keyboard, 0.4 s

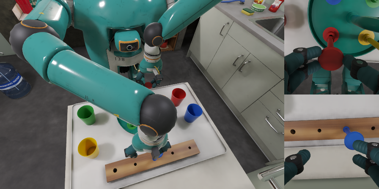R 34 448 117, 0 100 0, 96 0 28, 60, tips 0 -39 146, 12 37 146, -12 38 147. L 48 468 409, -1 100 0, -96 -1 -29, 29, tips 0 24 145, 12 -22 146, -12 -22 146. Base. Camera 628, 3 80 60, 100 -4 0

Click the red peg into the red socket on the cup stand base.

R> x1 L> d1 f9 s1 k1 j1 x15
